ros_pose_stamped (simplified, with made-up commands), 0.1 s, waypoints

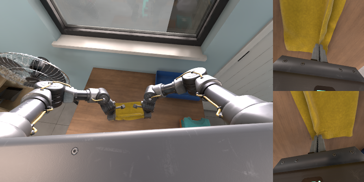R 363 -91 20, 1 0 -100, 100 0 1, 2. L 363 154 20, 0 -1 -100, -100 0 0, 2. Base. Camera 115 -4 855, 48 -3 -88, -6 -100 0
right_pose: {position: {x: 0.3629, y: -0.0909, z: 0.0204}, orientation: {x: 0.708, y: 0.706, z: 0.003, w: 0.001}}
right_gripper: {position: 0.0020}
left_pose: {position: {x: 0.3630, y: 0.1537, z: 0.0201}, orientation: {x: 0.708, y: -0.707, z: 0.002, w: 0.004}}
left_gripper: {position: 0.0019}
base: {forward: 0.0000, left: 0.0000, turn_left: 0.000}

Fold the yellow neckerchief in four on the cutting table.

right_pose: {position: {x: 0.3630, y: -0.0910, z: 0.0197}, orientation: {x: 0.708, y: 0.706, z: 0.003, w: 0.001}}
right_gripper: {position: 0.0000}
left_pose: {position: {x: 0.3631, y: 0.1537, z: 0.0196}, orientation: {x: 0.708, y: -0.707, z: 0.002, w: 0.004}}
left_gripper: {position: 0.0000}
